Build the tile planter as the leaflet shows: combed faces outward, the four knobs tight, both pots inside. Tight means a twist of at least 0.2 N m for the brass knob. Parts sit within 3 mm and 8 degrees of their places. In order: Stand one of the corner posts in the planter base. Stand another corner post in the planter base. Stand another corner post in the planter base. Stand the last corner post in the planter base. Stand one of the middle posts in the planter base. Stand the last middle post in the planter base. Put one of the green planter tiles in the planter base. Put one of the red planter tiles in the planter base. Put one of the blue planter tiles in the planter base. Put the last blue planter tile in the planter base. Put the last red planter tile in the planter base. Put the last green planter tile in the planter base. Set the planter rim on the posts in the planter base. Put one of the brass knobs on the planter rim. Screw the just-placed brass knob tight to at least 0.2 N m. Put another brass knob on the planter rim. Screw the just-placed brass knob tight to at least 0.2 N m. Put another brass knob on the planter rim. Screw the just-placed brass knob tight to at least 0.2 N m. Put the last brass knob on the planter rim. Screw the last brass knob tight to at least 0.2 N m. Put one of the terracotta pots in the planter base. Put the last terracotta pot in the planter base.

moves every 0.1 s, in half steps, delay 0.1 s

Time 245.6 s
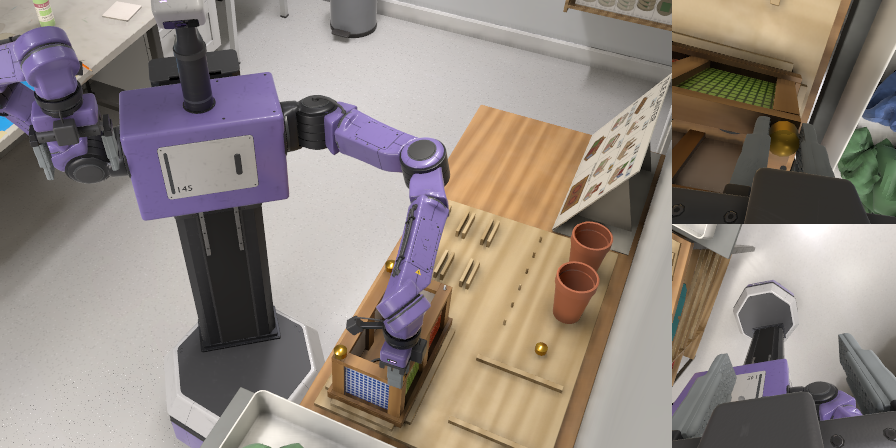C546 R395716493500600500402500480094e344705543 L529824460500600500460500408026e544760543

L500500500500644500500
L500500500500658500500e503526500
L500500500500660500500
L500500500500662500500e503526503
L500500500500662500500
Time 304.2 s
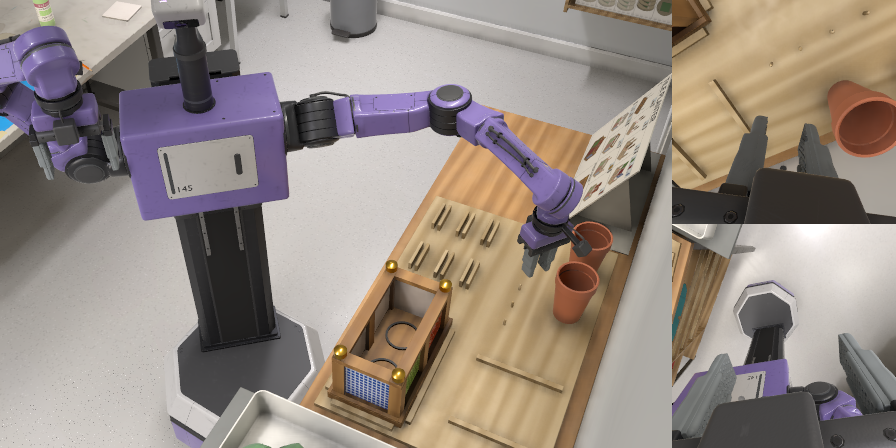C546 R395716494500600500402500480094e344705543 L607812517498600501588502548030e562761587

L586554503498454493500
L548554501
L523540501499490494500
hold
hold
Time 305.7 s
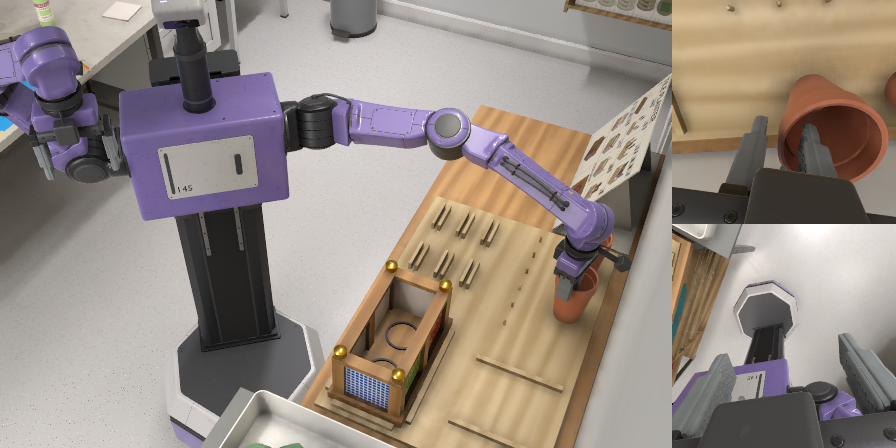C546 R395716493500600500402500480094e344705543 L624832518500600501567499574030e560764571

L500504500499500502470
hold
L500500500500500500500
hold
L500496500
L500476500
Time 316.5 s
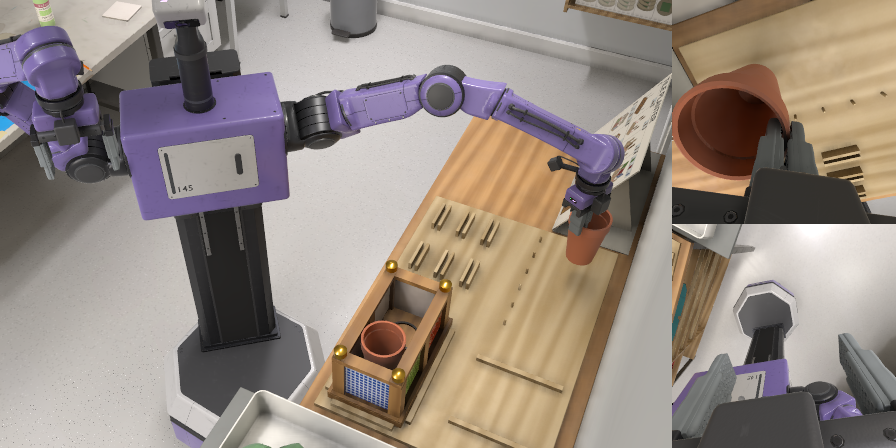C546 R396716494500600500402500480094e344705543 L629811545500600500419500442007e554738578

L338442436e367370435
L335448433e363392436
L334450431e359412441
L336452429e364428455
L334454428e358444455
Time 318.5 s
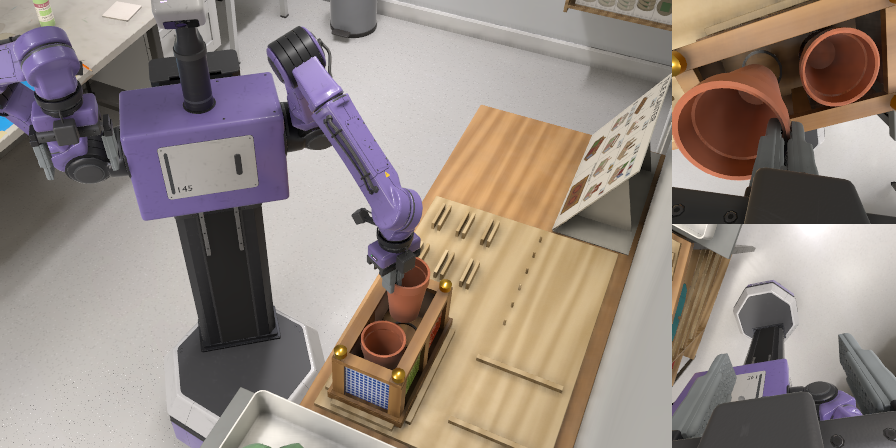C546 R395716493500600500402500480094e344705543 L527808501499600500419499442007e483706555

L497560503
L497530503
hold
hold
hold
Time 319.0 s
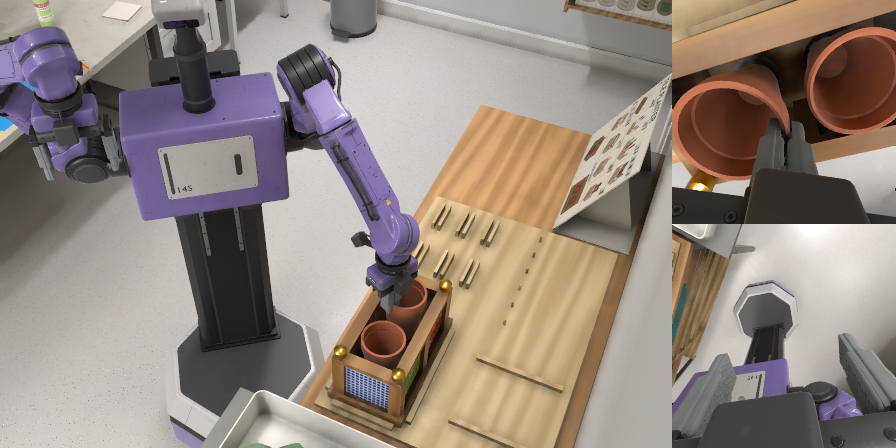C546 R395716493500600500402500480094e344705543 L527821501499600500419500442007e487709549

hold
L500516500
L502530501
L502528501
hold
L500504500
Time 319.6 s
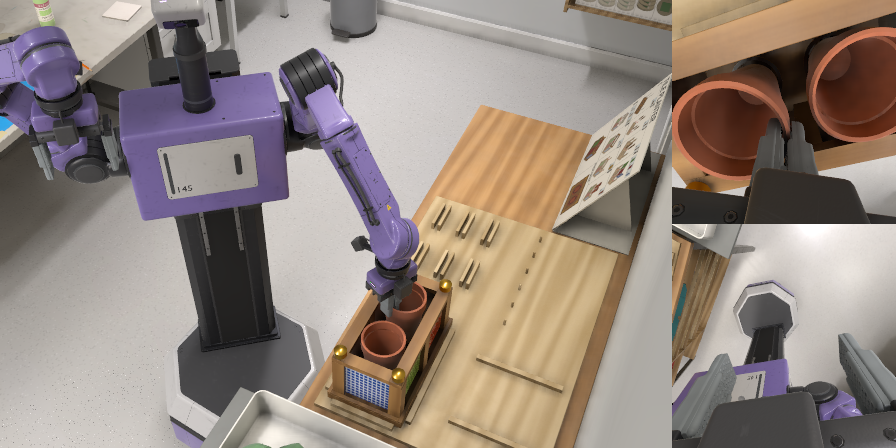C546 R395716493500600500402500480094e344705543 L527825502499600500419500442007e488711547

hold
hold
hold
L500500500
L500504500
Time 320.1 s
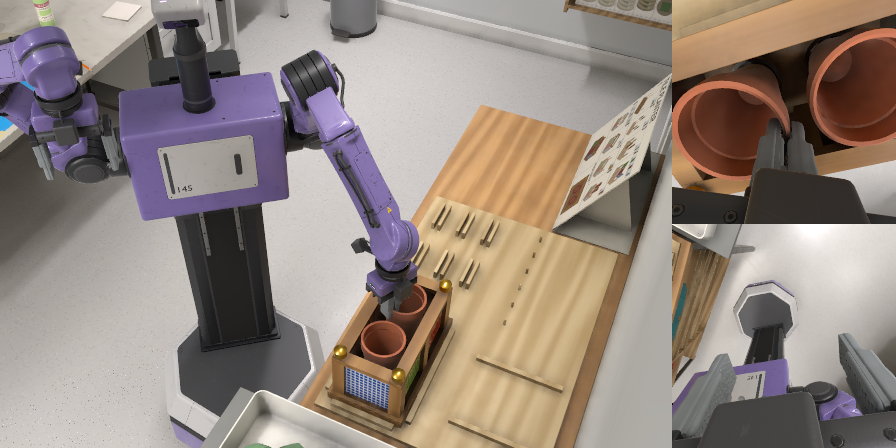C546 R395716493500600500402500480094e344705543 L527826501500600500419500442007e489711547

L500508500
L499510502
L499510502
hold
hold
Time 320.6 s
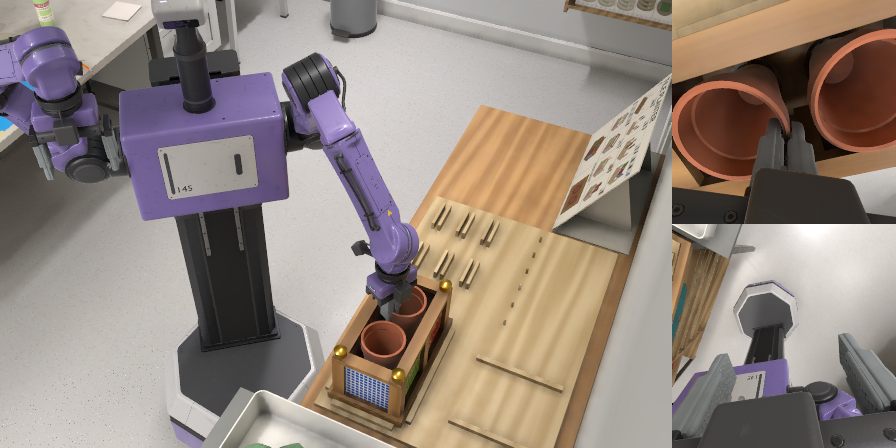C546 R395716493500600500402500480094e344705543 L527828501499600500419500442007e489712546

hold
L502502501500500500510
hold
hold
L500500500
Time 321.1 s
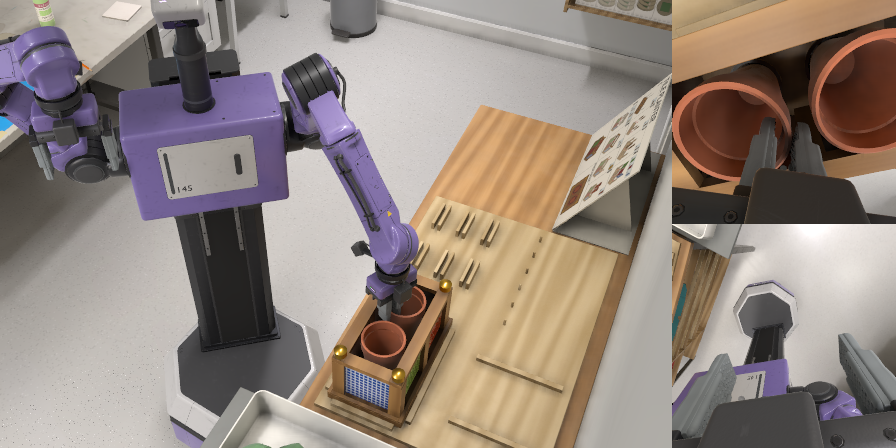C546 R395716493500600500402500480094e344705543 L527828502500600500419500442017e489712545

L500496500
L500472500
L500440500500500500540
L500398500500500500540e461468551
L499366502500500500526
L499368502
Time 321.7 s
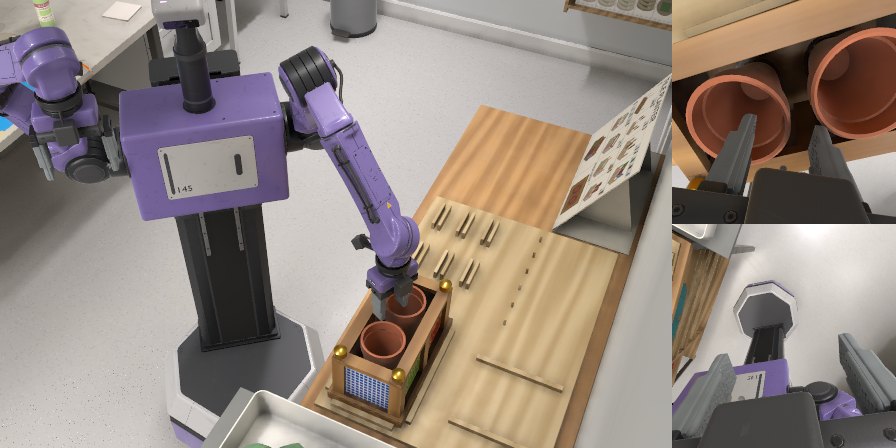C546 R395716493500600500402500480094e344705543 L527823501500600500419500442049e487709549

L499390502
L500430500
hold
hold
hold
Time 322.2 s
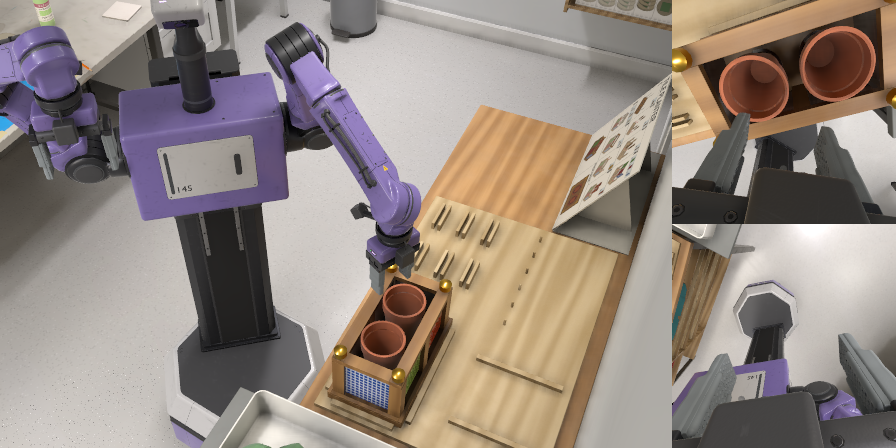C546 R395716494500600500402500480094e344705543 L527801502500600500419500442060e482704559

hold
hold
hold
hold
hold
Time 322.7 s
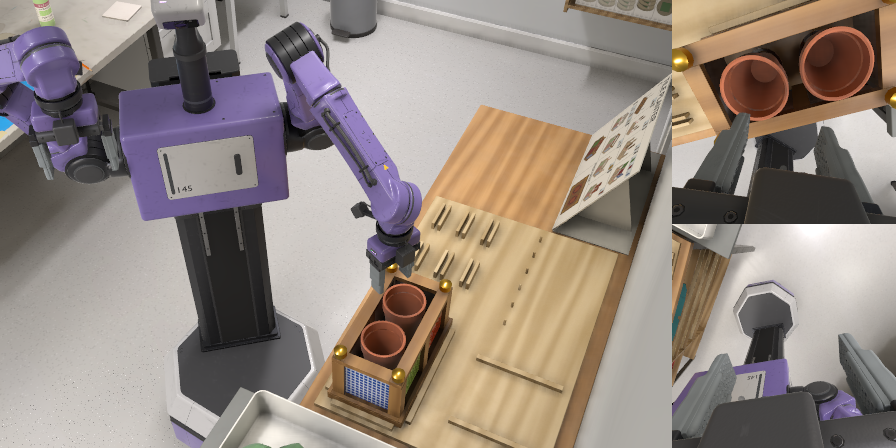C546 R395716493500600500402500480094e344705543 L527801501500600500419500442060e482704559

hold
hold
hold
hold
hold
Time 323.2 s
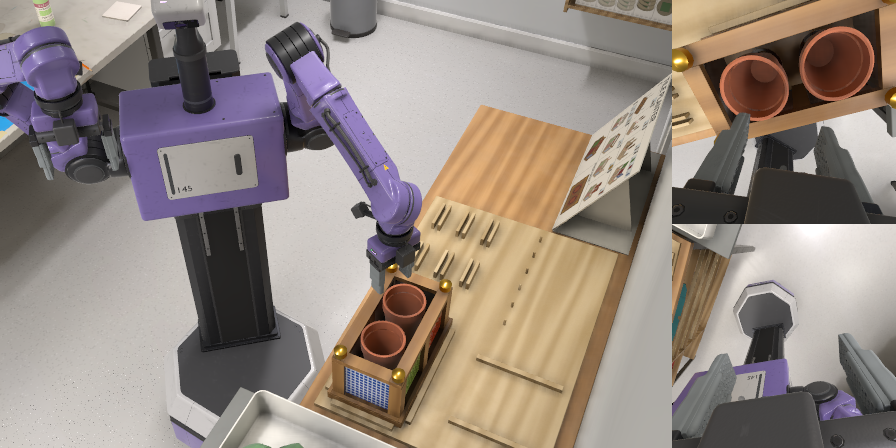C546 R395716493500600500402500480094e344705543 L527801501500600500419500442060e482704559

hold
hold
hold
hold
hold
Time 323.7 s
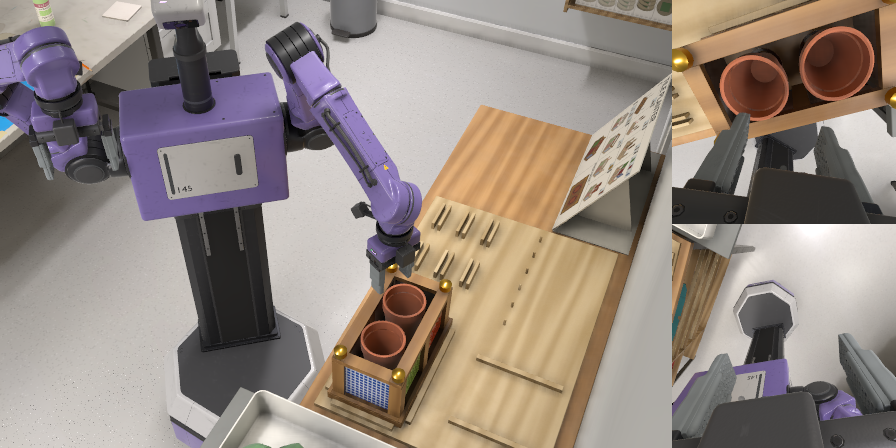C546 R395716493500600500402500480094e344705543 L527801501500600500419500442060e482704559

done
